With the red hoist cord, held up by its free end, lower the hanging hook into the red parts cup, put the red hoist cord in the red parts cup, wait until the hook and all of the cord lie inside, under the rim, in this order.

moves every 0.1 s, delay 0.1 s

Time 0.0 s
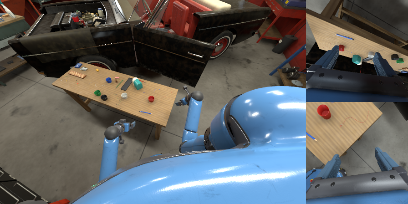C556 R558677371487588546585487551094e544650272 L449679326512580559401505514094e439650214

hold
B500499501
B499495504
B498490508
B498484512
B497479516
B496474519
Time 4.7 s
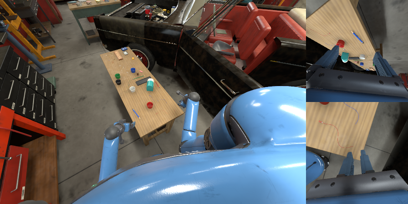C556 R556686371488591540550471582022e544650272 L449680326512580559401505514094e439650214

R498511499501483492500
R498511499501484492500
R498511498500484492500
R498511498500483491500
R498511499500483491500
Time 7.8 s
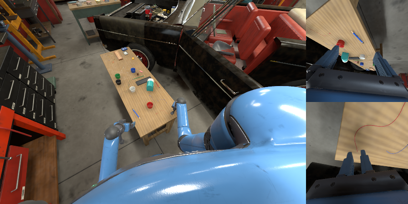C556 R553718374503597523414490551022e543649280 L449680326512580559401505514094e439650214

R501520508484500502500
R501518505487500502500
R501515503492500501500
R500512500496500500500
R500508500
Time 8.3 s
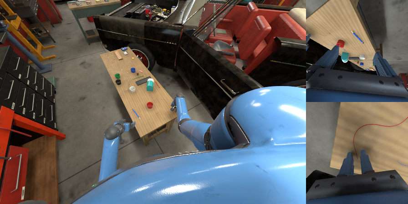C556 R553729377500600501415499552022e545641302 L449680326512580559401505514094e439650214

R500505499
hold
R500502500
hold
R500502500500500500478
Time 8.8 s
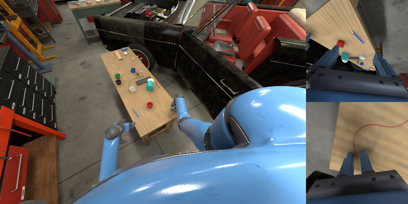C556 R553730377500600500415500552022e546640304 L449680326512580559401505514094e439650214

hold
hold
hold
hold
hold
hold
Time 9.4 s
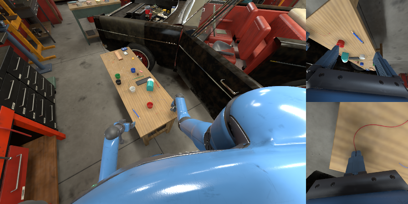C556 R553730377500600500415500552000e546640304 L449680326512580559401505514094e439650214

hold
R497496500
R494490500
R487480500503500501500
R479471498505500502500
R472466496506501502500
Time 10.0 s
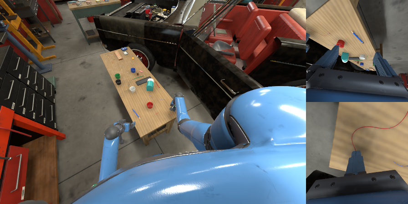C556 R550725377499600502415499552000e544642300 L449680326512580559401505514094e439650213

R466463496508500503500
R463463496508500503500
R461464496508500503500
R461464497508500504500
R462463497508500504500
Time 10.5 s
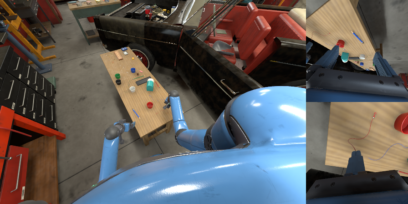C556 R532706376495599516415488551000e539647286 L449680326512580559401505514094e439650214

R465461496508500503500
R467460496508500503500
R471458497508500503500
R476457498507500503500
R485460499506500503500
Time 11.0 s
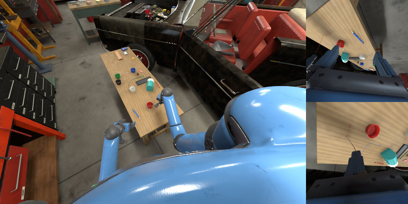C556 R513684374490594531416475548000e536649280 L449680326512580559401505514094e439650214

R492464500505500503500
R496467501503500502500
R497468502502500501500
R494470506501499501500
R490473512
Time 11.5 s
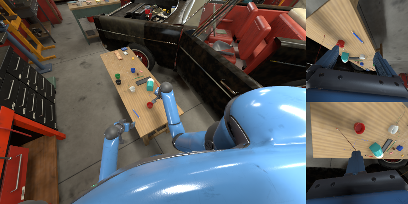C556 R508664374487591539417468546000e535648283 L449680326512580559401505514094e439650214

R486480517500500501500
R483486521
R481491523501500501500
R481494522
R483497520501500501500
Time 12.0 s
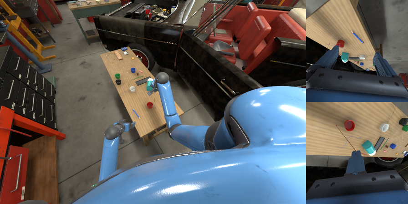C556 R500654384485590540418466545000e530643296 L449680326512580559401505514094e439650214

R485498518
R488499515
R490499512
R492499509
R494500506501500501500
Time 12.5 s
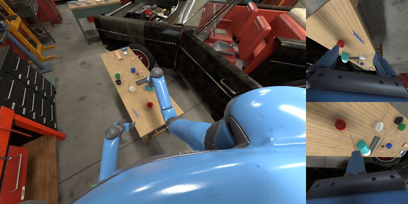C556 R493653394484590540418465545000e526639304 L449680326512580559401505514094e439650214

R497499503
hold
hold
R501500500
hold
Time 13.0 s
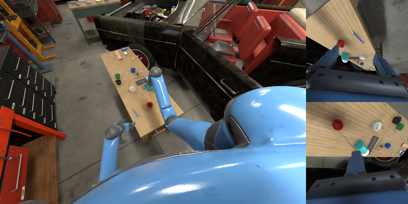C556 R491653395483590541418464545000e525638305 L449680326512580559401505514094e439650214

hold
hold
hold
hold
hold
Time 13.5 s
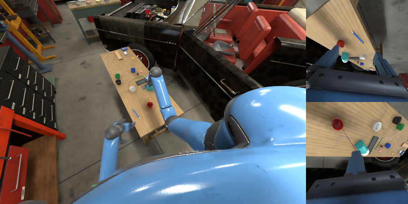C556 R491653395483590541418464545000e525638305 L449680326512580559401505514094e439650214

hold
hold
hold
hold
hold
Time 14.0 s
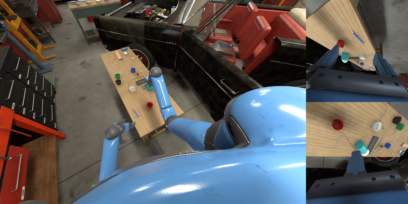C556 R491653395483590541418464545000e525638305 L449680326512580559401505514094e439650214

hold
hold
hold
hold
hold
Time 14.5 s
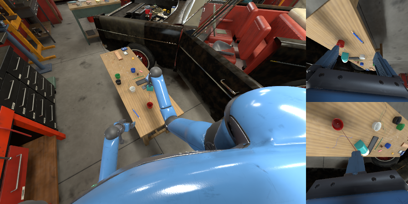C556 R491653395483590541418464545000e525638305 L449680326512580559401505514094e439650214

hold
hold
hold
hold
hold
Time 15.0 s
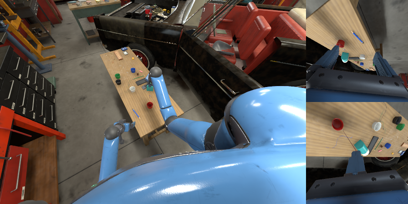C556 R491653395483590541418464545000e525638305 L449680326512580559401505514094e439650214

hold
hold
hold
hold
hold
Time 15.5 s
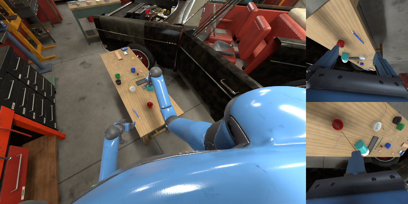C556 R491653395483590541418464545000e525638305 L449680326512580559401505514094e439650214

hold
hold
hold
hold
hold
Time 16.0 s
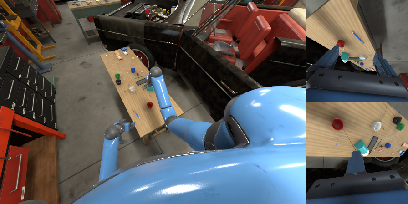C556 R491653395483590541418464545000e525638305 L449680326512580559401505514094e439650214

hold
hold
hold
hold
hold
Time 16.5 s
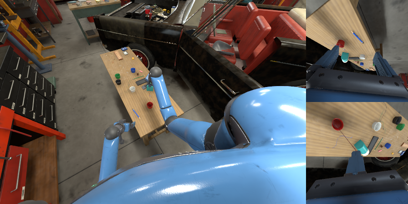C556 R491653395483590541418464545000e525638305 L449680326512580559401505514094e439650214

hold
hold
hold
hold
hold
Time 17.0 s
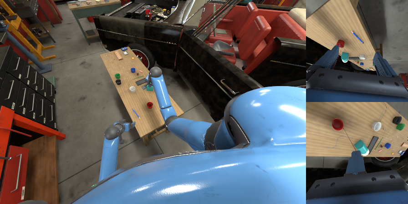C556 R491653395483590541418464545000e525638305 L449680326512580559401505514094e439650214

hold
hold
hold
hold
hold
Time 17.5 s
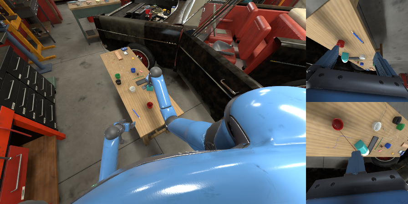C556 R491653395483590541418464545000e525638305 L449680326512580559401505514094e439650214

hold
hold
hold
hold
hold
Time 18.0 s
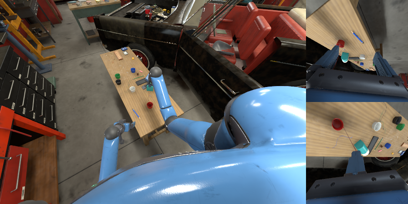C556 R491653395483590541418464545000e525638305 L449680326512580559401505514094e439650214

hold
hold
hold
hold
hold
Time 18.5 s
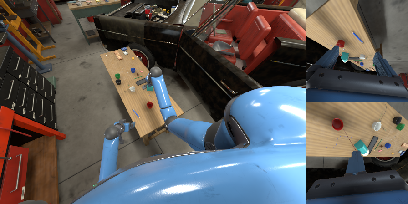C556 R491653395483590541418464545000e525638305 L449680326512580559401505514094e439650214

hold
hold
hold
hold
hold
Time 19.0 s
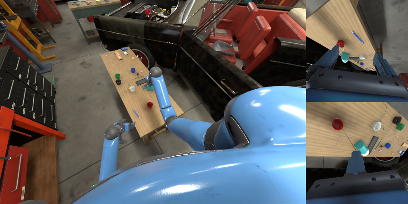C556 R491653395483590541418464545000e525638305 L449680326512580559401505514094e439650214

hold
hold
hold
hold
hold
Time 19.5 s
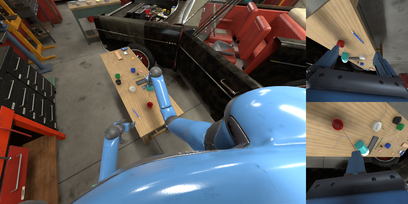C556 R491653395483590541418464545000e525638305 L449680326512580559401505514094e439650214

hold
hold
hold
hold
hold
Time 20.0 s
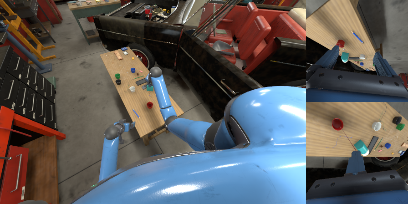C556 R491653395483590541418464545000e525638305 L449680326512580559401505514094e439650214

hold
hold
hold
hold
hold
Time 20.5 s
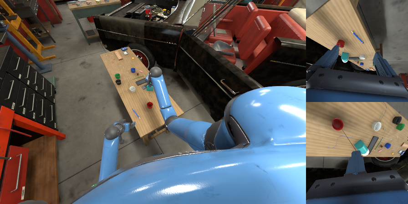C556 R491653395483590541418464545000e525638305 L449680326512580559401505514094e439650214

R500504500
R500509499
R501516499
R501521499
R501525499
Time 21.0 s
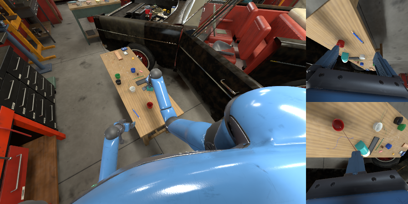C556 R491657395484590541418464545000e526639303 L449680326512580559401505514094e439650214

R500526499
R500523502
R502521504
R510520503
R515519499
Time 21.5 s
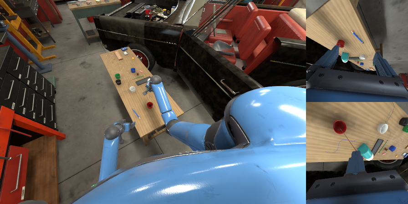C556 R492670396484590541418464545000e527641300 L449680326512580559401505514094e439650214

R509519490
R498519482
R486519485
R479519494
R480520506
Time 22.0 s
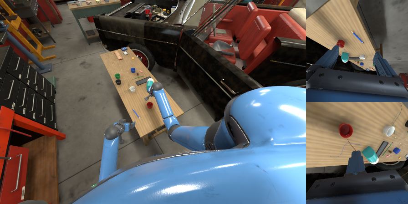C556 R493681391483590541418464545000e529644293 L449680326512580559401505514094e439650214

R486520516
R497519520
R508519519
R518519511
R522519501
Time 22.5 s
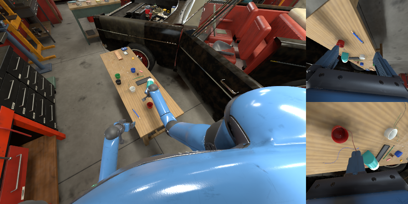C556 R489693398484590541418465545000e527641299 L449680326512580559401505514094e439650213

R518519490
R510519482
R498519479
R487519482
R481520492
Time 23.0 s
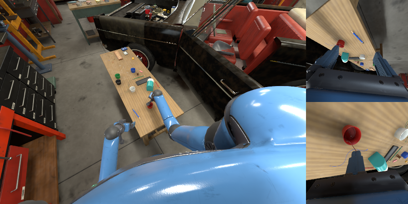C556 R495703393483590541418464545000e530644293 L449680326512580559401505514094e439650214

R480519503
R489519508
R499520507
R503519503
R502517500
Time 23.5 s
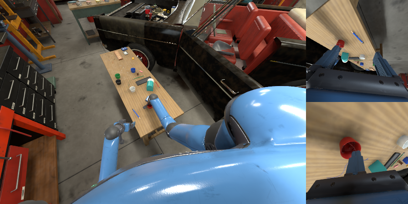C556 R488715393484590541418465545000e527642297 L449680326512580559401505514094e439650214

R501514498
R500510499
R500505500
hold
hold
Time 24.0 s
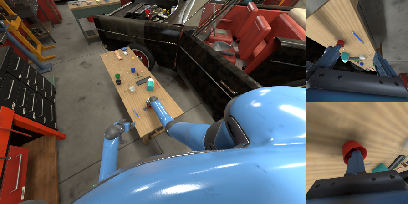C556 R489722393484590541418464545000e526641299 L449680326512580559401505514094e439650214

hold
hold
R500500500500500500515
hold
hold
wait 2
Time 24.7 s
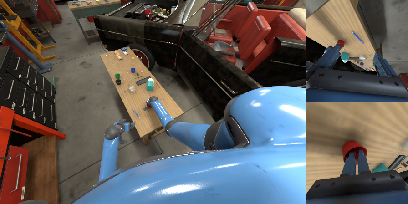C556 R489722393483590541418464545015e526641299 L449680326512580559401505514094e439650214

hold
hold
R500495499
R501489498
R502481496
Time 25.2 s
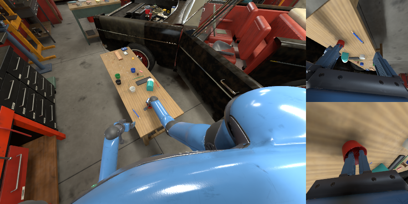C556 R489721393484590541418464545015e526642299 L449680326512580559401505514094e439650214

R503474492
R505467487
R507465483
R507469483
R507475484
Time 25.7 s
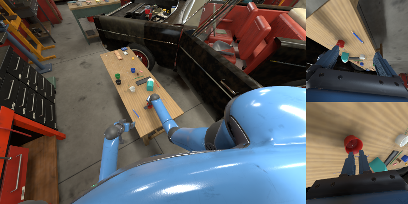C556 R491706388483589541418464545015e530646289 L449680326512580559401505514094e439650214

R505482488
R503489492
hold
R501499499
hold
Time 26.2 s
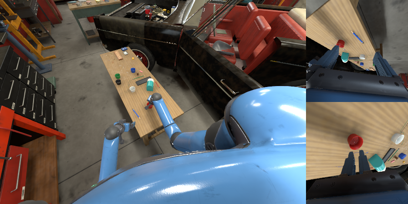C556 R493697382483590541418464545015e532648283 L449680326512580559401505514094e439650214

R500500500
hold
hold
hold
hold
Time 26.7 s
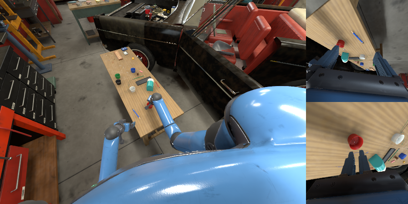C556 R493697382483590541418464545015e532648283 L449680326512580559401505514094e439650214

hold
hold
hold
hold
hold
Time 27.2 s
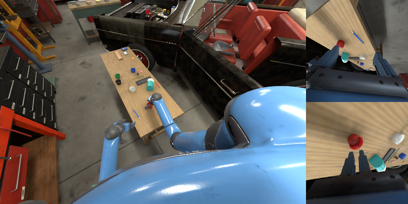C556 R493697382483590541418464545015e532648283 L449680326512580559401505514094e439650214

hold
hold
hold
hold
hold
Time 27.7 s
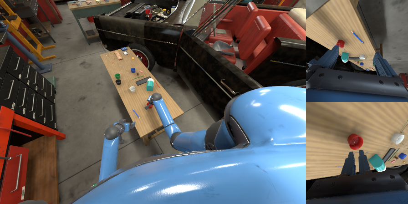C556 R493697382483590541418464545015e532648283 L449680326512580559401505514094e439650214

hold
hold
hold
hold
hold
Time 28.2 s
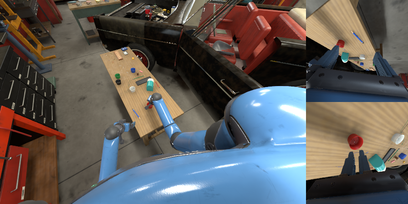C556 R493697382483590541418464545015e532648283 L449680326512580559401505514094e439650214

hold
hold
hold
hold
hold
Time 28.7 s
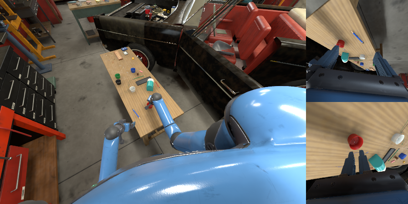C556 R493697382483590541418464545015e532648283 L449680326512580559401505514094e439650214

done
